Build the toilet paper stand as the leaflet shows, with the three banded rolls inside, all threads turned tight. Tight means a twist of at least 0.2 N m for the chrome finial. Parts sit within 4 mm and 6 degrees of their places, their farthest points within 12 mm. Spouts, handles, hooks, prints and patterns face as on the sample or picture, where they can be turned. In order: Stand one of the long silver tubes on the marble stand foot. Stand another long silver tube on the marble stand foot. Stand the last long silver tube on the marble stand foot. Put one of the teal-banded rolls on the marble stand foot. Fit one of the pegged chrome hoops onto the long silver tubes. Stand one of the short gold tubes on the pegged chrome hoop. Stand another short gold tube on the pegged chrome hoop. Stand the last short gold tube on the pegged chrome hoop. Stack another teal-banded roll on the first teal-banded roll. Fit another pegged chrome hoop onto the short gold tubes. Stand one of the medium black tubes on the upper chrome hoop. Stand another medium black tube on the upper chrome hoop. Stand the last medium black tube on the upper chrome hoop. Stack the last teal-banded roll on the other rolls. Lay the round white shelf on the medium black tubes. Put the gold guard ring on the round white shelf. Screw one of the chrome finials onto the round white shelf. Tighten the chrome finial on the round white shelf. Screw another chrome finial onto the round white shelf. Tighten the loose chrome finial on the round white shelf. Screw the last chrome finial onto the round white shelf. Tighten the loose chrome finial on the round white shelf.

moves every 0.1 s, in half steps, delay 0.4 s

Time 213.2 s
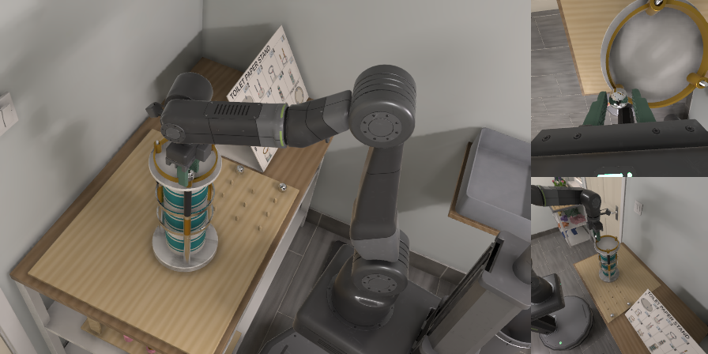C550 R484730444500600500541500591036e563636410

R502498500500530500500
R502498500500558500500
R502498500500586500500
R502498500500606500500
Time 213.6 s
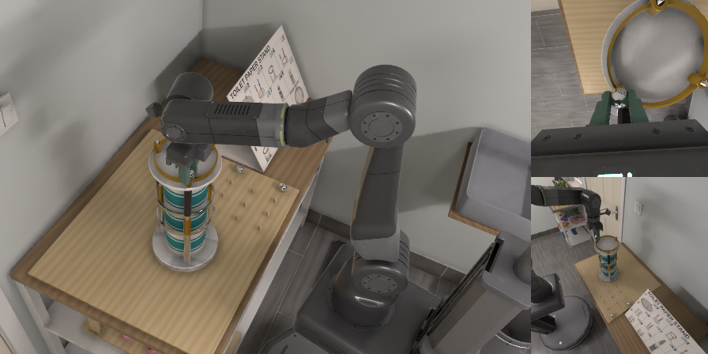C550 R484730444500600500542500591025e563636410

R502500500500616500500
R502500500500618500500
R504500501500616500500
R504498501500616500500
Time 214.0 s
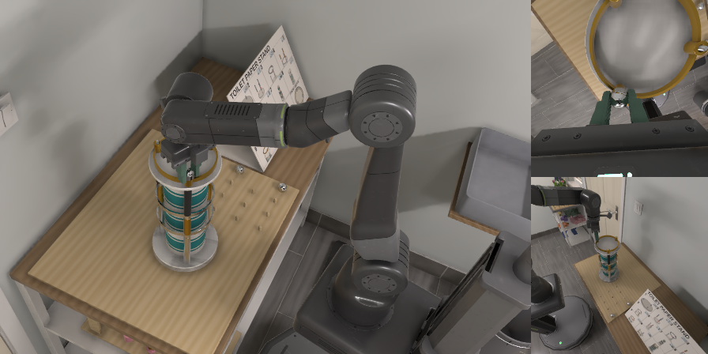C550 R484730444500600500581500559025e563636410

R504498501500618502500
R504498501500618502500
R502500500500616500500
R502500500500616500500
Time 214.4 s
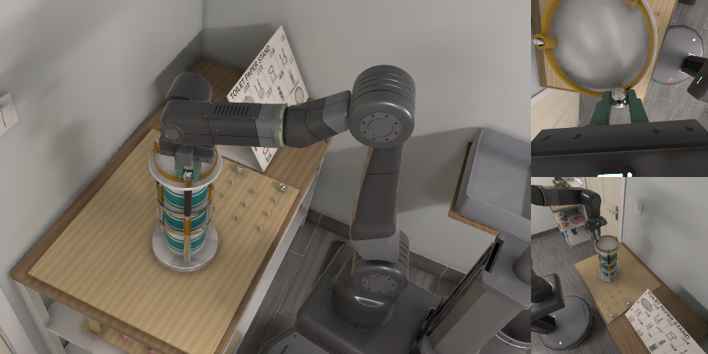C550 R484730444500600500597500475025e563636410

R502500500500616502500
R504498501500618502500
R504498501500618500500
R504498501500616500500
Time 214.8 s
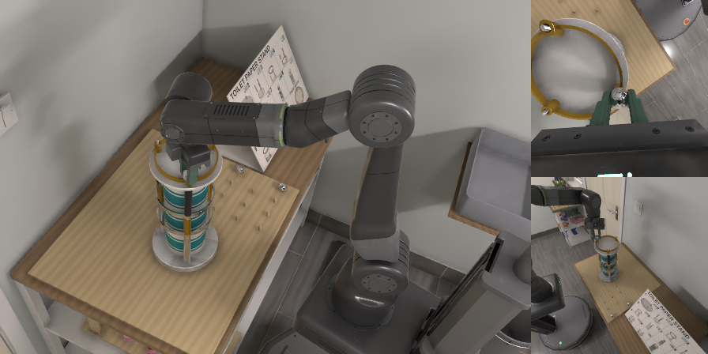C550 R484730444500600500541500409025e563636410

R502498500500616500500
R502498499500618500500
R502498499500618500500
R502498499500616500500
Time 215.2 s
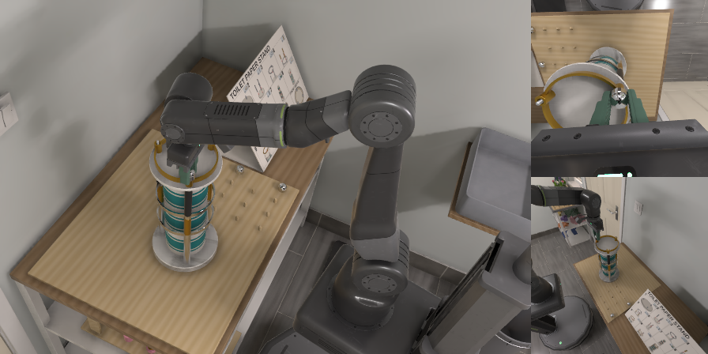C550 R484730444500600500465500406025e563636410

R502498499500616500500
R502498499500616500500
R502498499500616500500
R502498499500618500500
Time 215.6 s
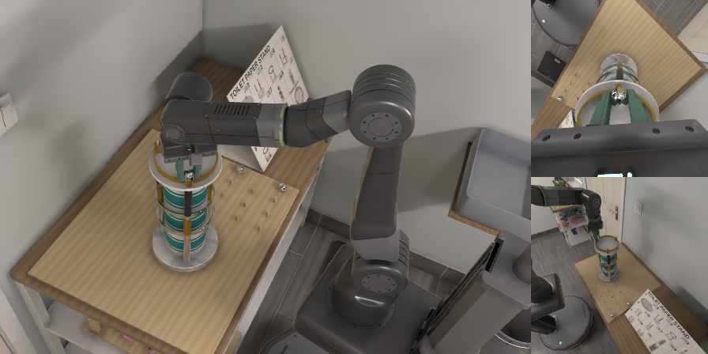C550 R484730444500600500402500479025e563636410

R502498500500618500500
R502498500500614500500
R502498500500596500500
R502498500500574500500
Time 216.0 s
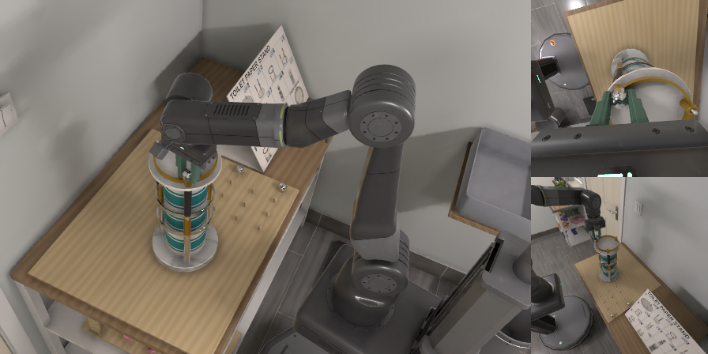C550 R484730444500600500421500562025e563636410

R502498500502542500500
R502498500502514500500
hold
hold
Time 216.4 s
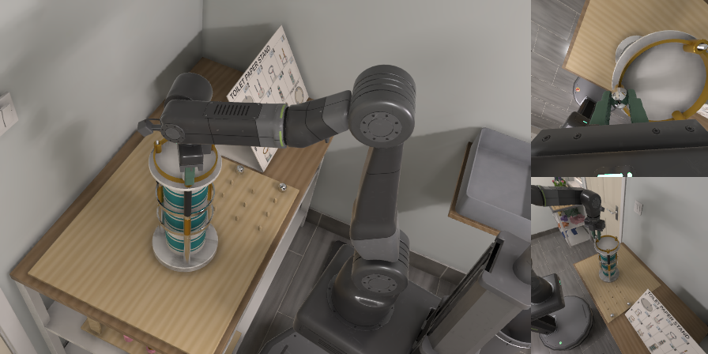C550 R484730444500600500488500599025e563636410

R502498500500500500512
hold
hold
hold
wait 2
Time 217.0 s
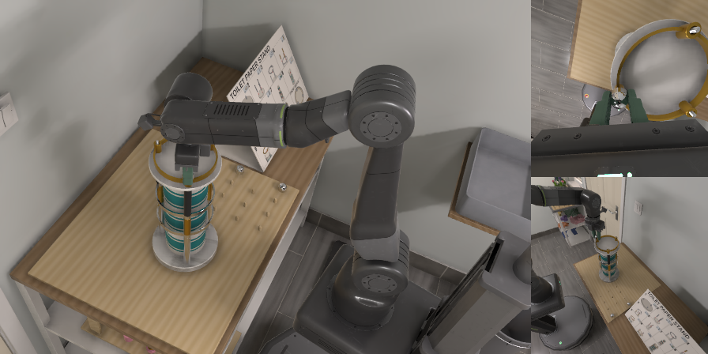C550 R484730444500600500500500600025e563636410

R502500500500484500500
R502500500502456500500
R502498500502426500500
R502498499500402500500
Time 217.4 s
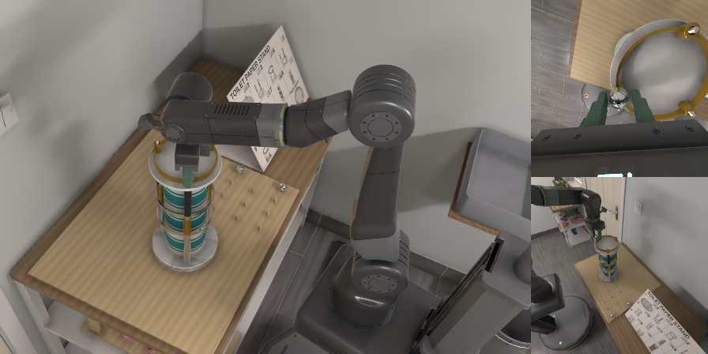C550 R484730444500600500500500600037e563636410

R502498499500388500500
R502500500500384500500
R502500500500384500500
R502500500500384500500
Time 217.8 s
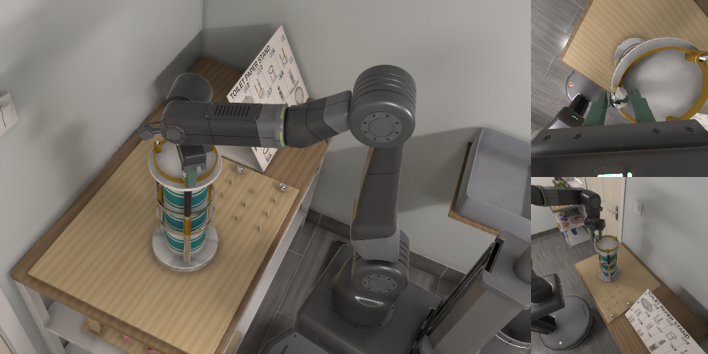C550 R484730444500600501460500591037e563636410

R502498499500382500500
R502498499500382500500
R502498500500384500500
R502498500502384500500
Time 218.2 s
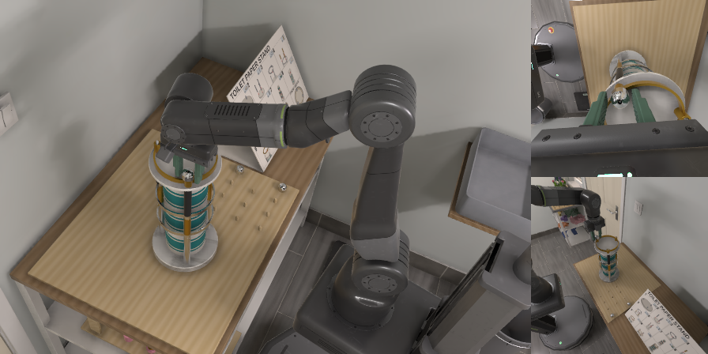C550 R484730444500600500404500527037e563636410

R502500500502384500500
R502500499500384500500
R502500500500384498500
R502498500502382500500
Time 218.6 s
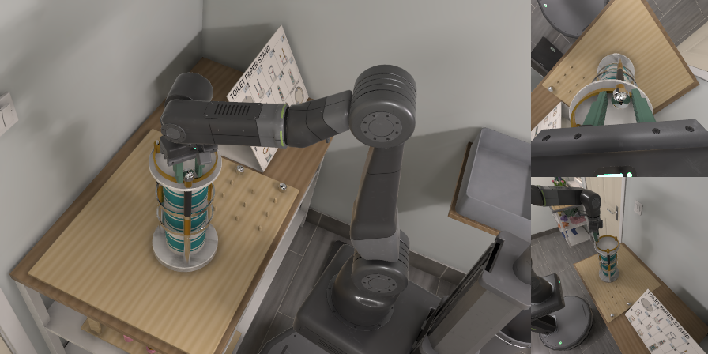C550 R484730444500600500418500443037e563636410

R502498500500382500500
R502498499500384500500
R500500500502384500500
R502500500502384500500
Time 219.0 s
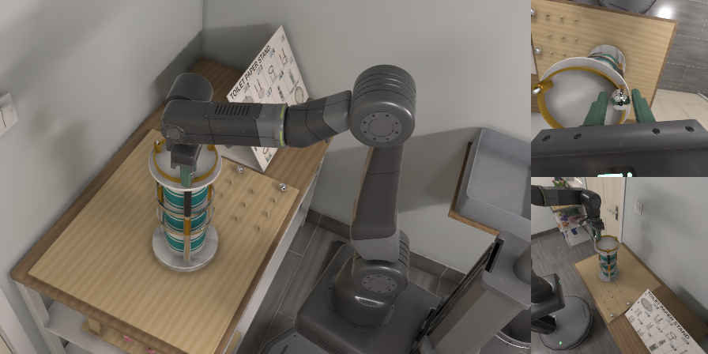C550 R484730444500600500482500402037e563636410

R502498499500384500500
R502498499500382500500
R502498500502382500500
R502500500502384500500
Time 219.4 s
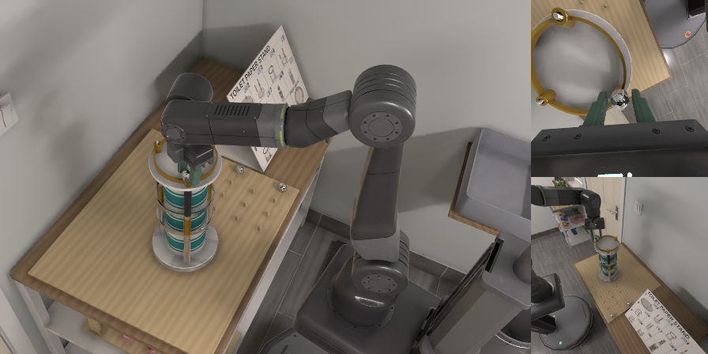C550 R484730444500600500565500424037e563636410

R502500500500384500500
R502498500500384500500
R502498500500394500500
R502498499500412500500
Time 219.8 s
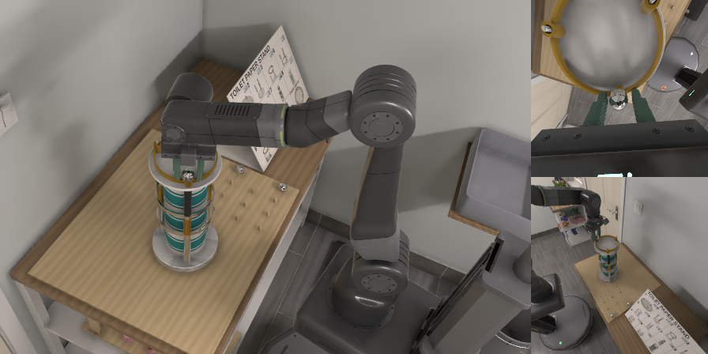C550 R484730444500600500600500503037e563636410

R502500499500442500463
R502500500502474500500
hold
hold
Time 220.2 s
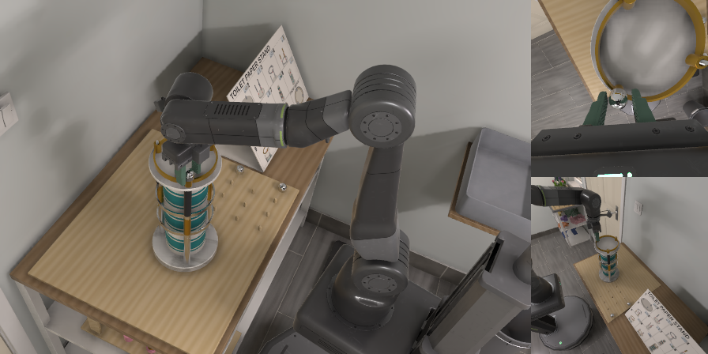C550 R484730444500600500557500582037e563636410

R502498500
hold
R502498500500516500500
R502498500500544500500
R502498500500574500500
R502498500500600500500
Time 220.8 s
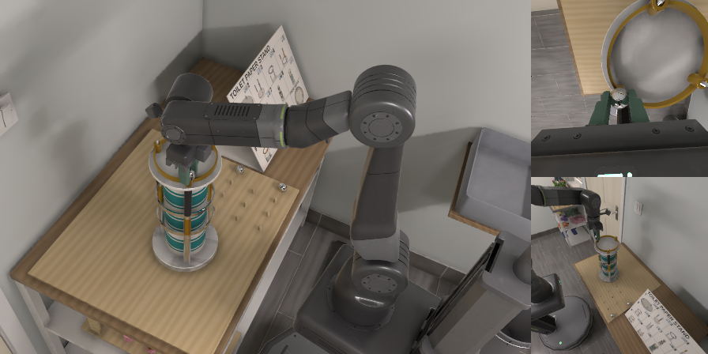C550 R484730444500600500541500591026e563636410

R502498500500612502500
R502498500500616502500
R502498500500616502500
R504498501500616500500
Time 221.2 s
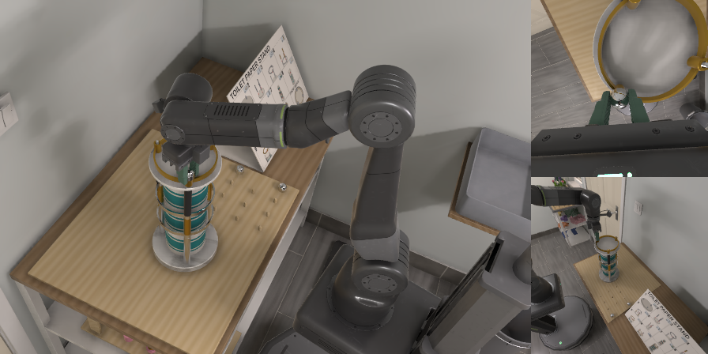C550 R484730444500600500561500579026e563636410

R504498499500618502500
R504498499500618502500
R504498501500616502500
R504498501500616500500
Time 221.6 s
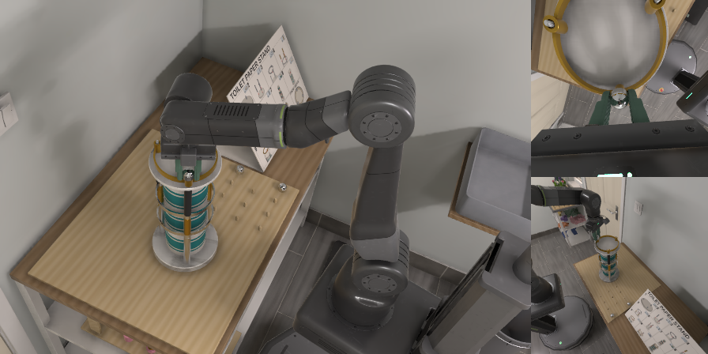C550 R484730444500600500600500507026e563636410

R504498501500618500500
R504498501500618502500
R504498501500616502500
R504498501500616500500
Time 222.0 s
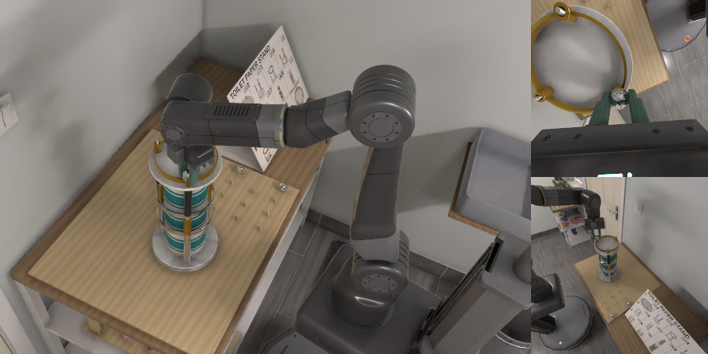C550 R484730444500600500569500427026e563636410

R502498499498616500500
R502498499500618500500
R502498499500618500500
R504498501500616502500
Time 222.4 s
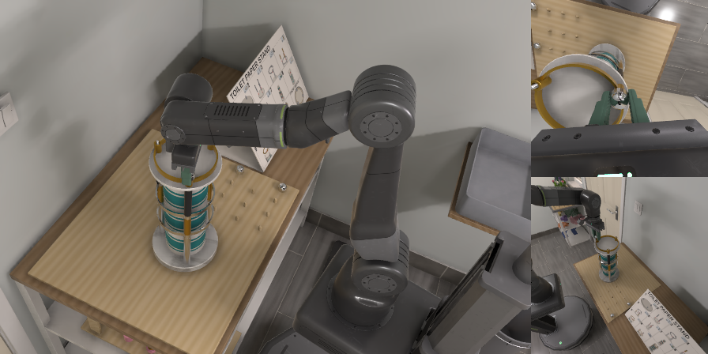C550 R484730444500600500476500403026e563636410

R504498501500616502500
R502498499500616502500
R502498499500618502500
R502498500500618502500
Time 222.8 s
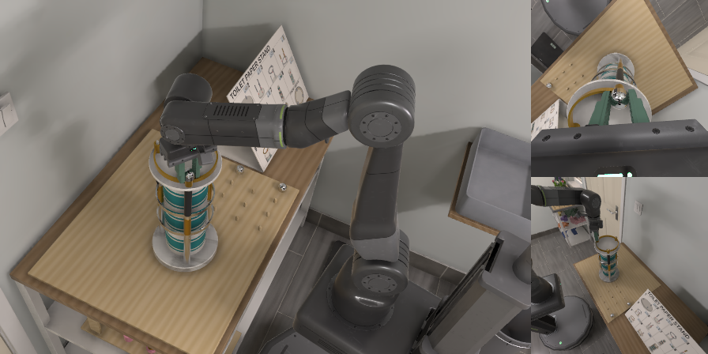C550 R484730444500600500409500458026e563636410

R502498500500616502500
R502498500500616502500
R502498500500606502500
R502498500500588500500
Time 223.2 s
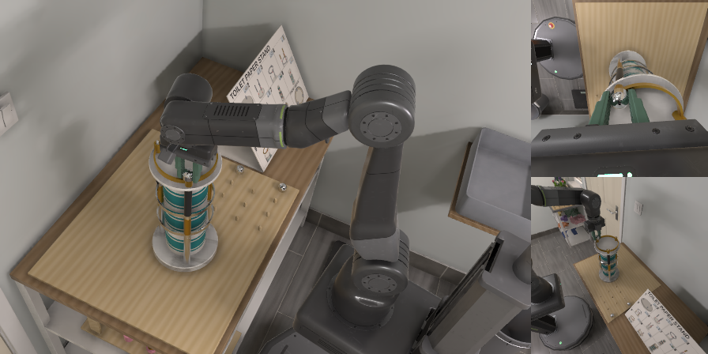C550 R484730444500600500406500533026e563636410

R502498500500558500500
R502498500500526500500
hold
hold
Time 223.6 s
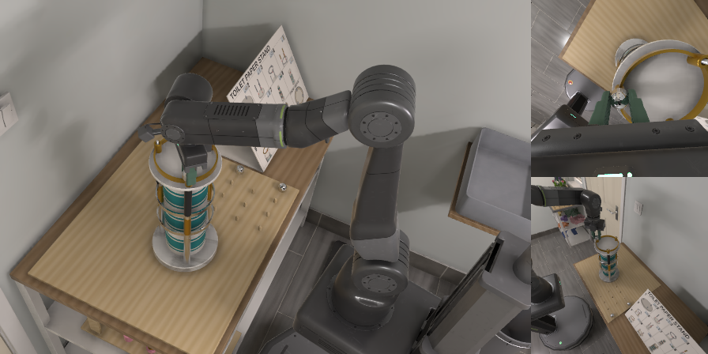C550 R484730444500600500465500594026e563636410

R502498500502500500511
hold
hold
hold
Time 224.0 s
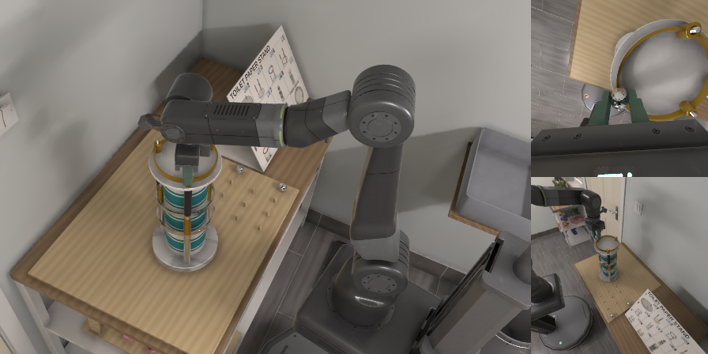C550 R484730444500600500500500600026e563636410

hold
hold
R502500499500496500500
R502500499500474500500
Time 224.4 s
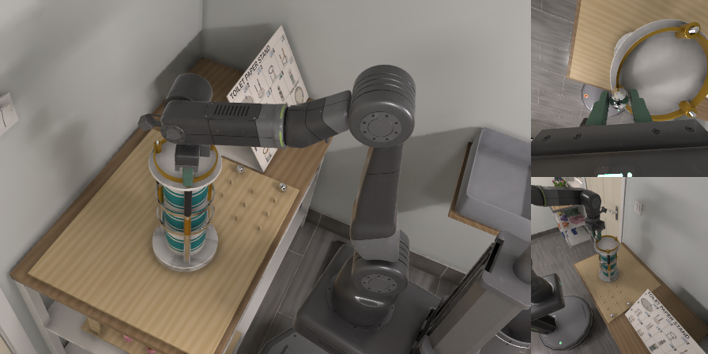C550 R484730444500600500500500600037e563636410

R502500499500446500500
R502498500500422500500
R502498500500406500500
R502498500500398500500
R502500499500396500500
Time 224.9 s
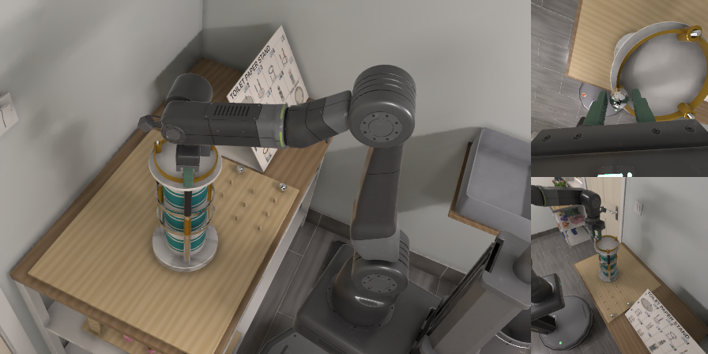C550 R484730444500600500492500600037e563636410

R502500499500396500500
R502498500500396500500
R502498500500396500500
R502500500500396500500
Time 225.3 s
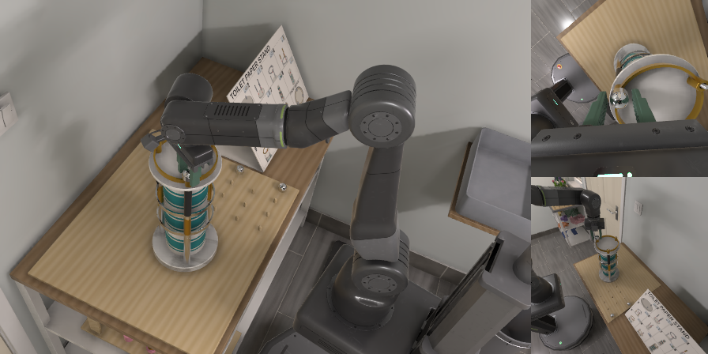C550 R484730444500600500431500573037e563636410

R502500500500396500500
R502498500500396500500
R502498499502396500500
R502498499502398500500
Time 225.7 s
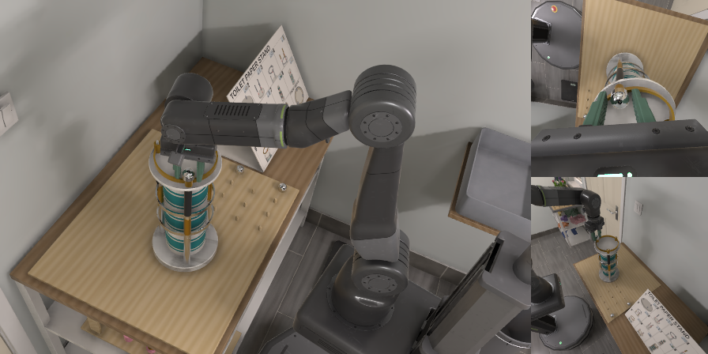C550 R484730444500600500400500502037e563636410

R502498500500414500500
R500500500500434500463
R502500500500462500500
hold
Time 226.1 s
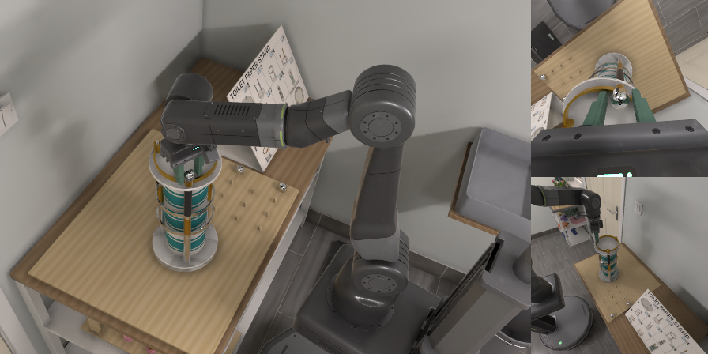C550 R484730444500600500428500430037e563636410

hold
hold
hold
R502498500500506500500
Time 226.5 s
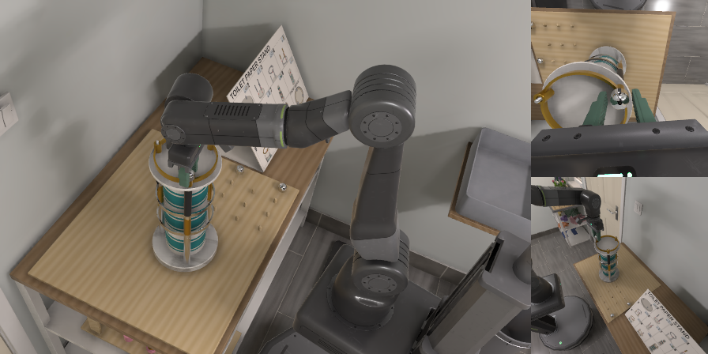C550 R484730444500600500471500404037e563636410

R502498500500530500500
R502500500500558500500
R502500500500586500500
R502500500500606500500
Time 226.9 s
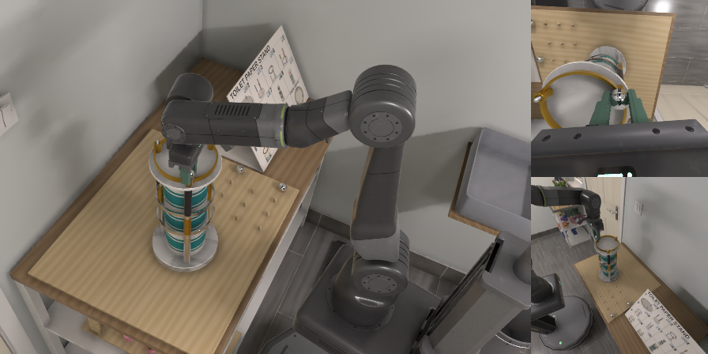C550 R484730444500600500471500404025e563636410

R502500500500614500500
R502500500500616500500
R502500500500616500500
R502500500500614500500
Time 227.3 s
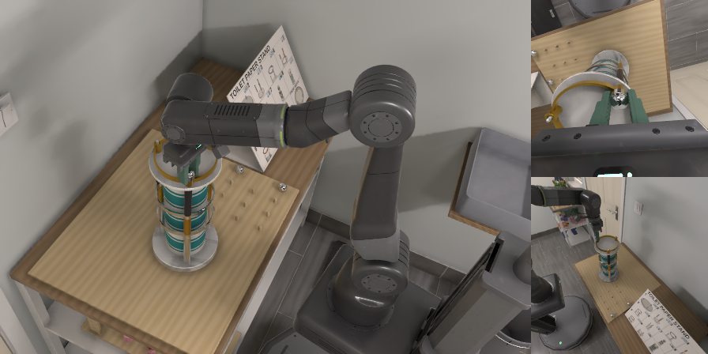C550 R484730444500600500435500424025e563636410

R502500500500598502500
R502500500500574502500
R502498500500542500500
hold
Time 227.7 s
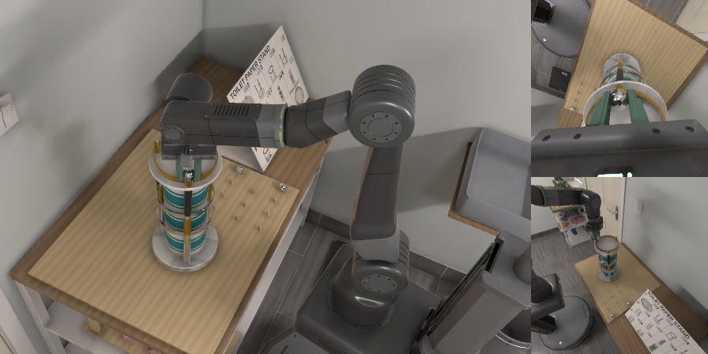C550 R484730444500600500400500501025e563636410

hold
hold
R504500501500520500500
R504500501500542500500
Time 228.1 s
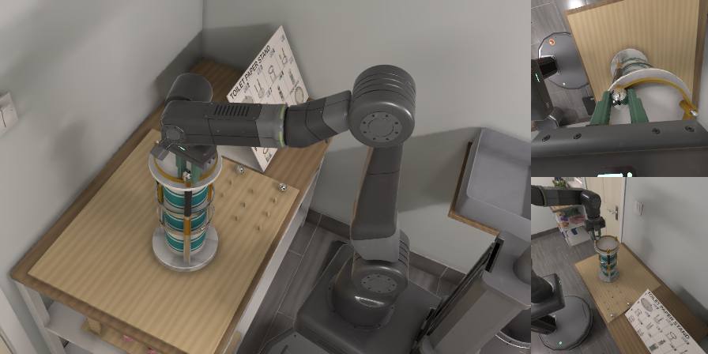C550 R484730444500600500415500553025e563636410

R504498501500560500500
R504498501500568500500
R502498500500564500500
R502500499500550500500
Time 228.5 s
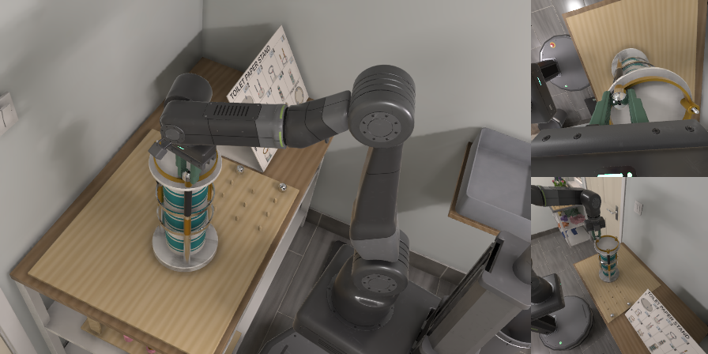C550 R484730444500600500417500555025e563636410

R502500499500528500500
hold
hold
R502498500500502502514
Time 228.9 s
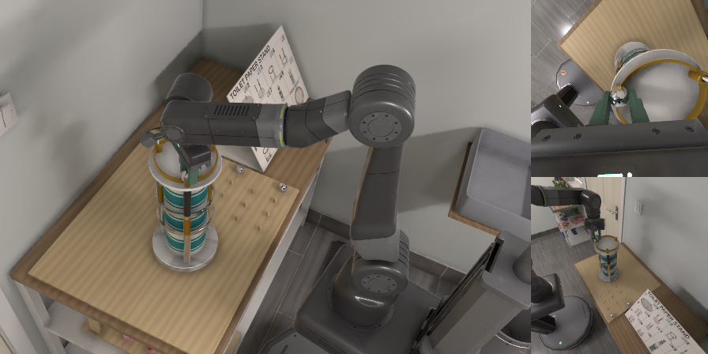C550 R484730444500600500448500585026e563636410

hold
hold
hold
R500496500
